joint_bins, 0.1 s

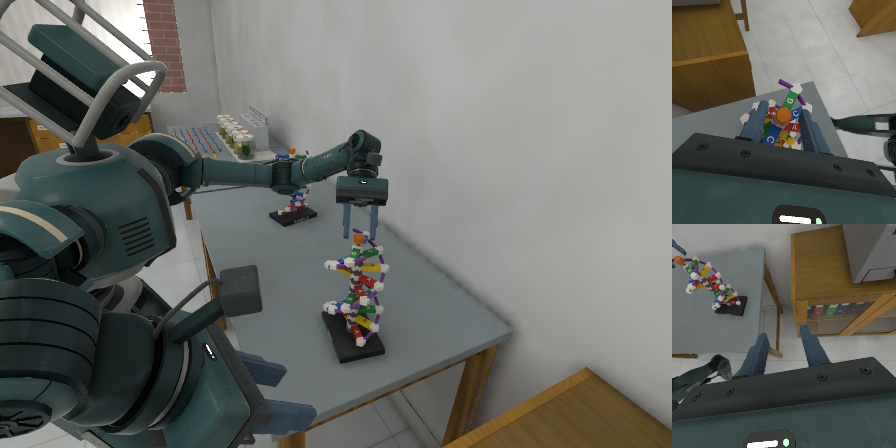R joints 84 81 -51 92 -69 81 -25, 480 -411 1133, 55 46 -70, 64 -77 0, 44. L joints 78 23 -48 73 -81 88 -41, 552 32 1065, 0 -72 -69, -100 0 0, 44. Torso joints 337. Base. Camera 529 -630 1429, -4 89 -46, 100 6 4

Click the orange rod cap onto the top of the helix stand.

128 128 128 128 128 128 128 102 129 128 128 128 128 129 128 101 128 128 128 128
